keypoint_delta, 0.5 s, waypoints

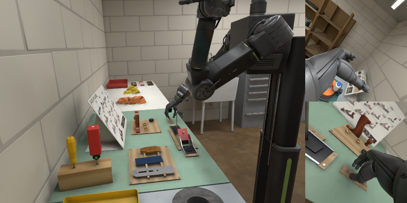R 110 467 1283, 0 100 0, -99 0 -12, 19, tips 13 23 104, 20 55 105, 5 55 105, -9 34 56, -18 33 50. L 105 -96 464, -74 14 -66, -66 5 75, 81, tips 13 10 103, 18 -89 104, 3 -90 105, -11 -90 102, -24 -88 86. Base. Camera 1357, -1 27 96, 100 3 0

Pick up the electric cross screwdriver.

R499518497505500501496500500t500500500i500500500m500500500r500500500l500500500 L500500500 B500500500
